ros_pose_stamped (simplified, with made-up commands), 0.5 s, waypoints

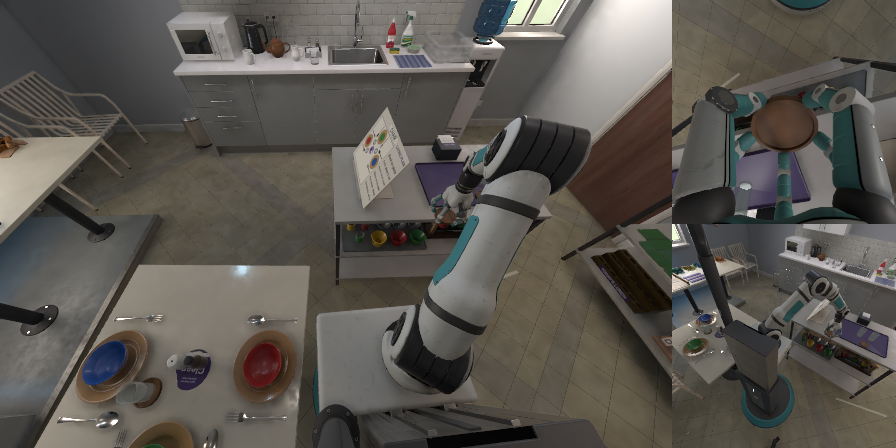R 534 -314 237, 0 0 -100, 96 29 0, 77, tips 0 -46 147, 45 -15 146, 28 38 147, -28 38 147, -44 -14 146. Base. Head -5 54. Camera 12 180 947, 59 -5 -81, -9 -100 0
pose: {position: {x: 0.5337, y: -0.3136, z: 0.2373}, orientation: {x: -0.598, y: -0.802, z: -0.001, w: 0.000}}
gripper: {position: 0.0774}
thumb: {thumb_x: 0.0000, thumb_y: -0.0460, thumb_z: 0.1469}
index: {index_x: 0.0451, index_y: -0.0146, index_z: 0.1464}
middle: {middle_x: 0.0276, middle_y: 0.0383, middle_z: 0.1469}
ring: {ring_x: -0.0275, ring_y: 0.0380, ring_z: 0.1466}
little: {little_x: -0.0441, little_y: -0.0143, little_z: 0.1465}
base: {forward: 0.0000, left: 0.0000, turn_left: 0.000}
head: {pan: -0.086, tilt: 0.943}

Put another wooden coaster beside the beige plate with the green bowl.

pose: {position: {x: 0.5371, y: -0.3158, z: 0.2351}, orientation: {x: -0.602, y: -0.799, z: -0.002, w: 0.001}}
gripper: {position: 0.0634}
thumb: {thumb_x: 0.0000, thumb_y: -0.0406, thumb_z: 0.1457}
index: {index_x: 0.0395, index_y: -0.0127, index_z: 0.1452}
middle: {middle_x: 0.0234, middle_y: 0.0321, middle_z: 0.1453}
ring: {ring_x: -0.0237, ring_y: 0.0323, ring_z: 0.1451}
little: {little_x: -0.0386, little_y: -0.0125, little_z: 0.1450}
base: {forward: -0.0258, left: 0.0134, turn_left: 0.012}
head: {pan: -0.099, tilt: 0.940}
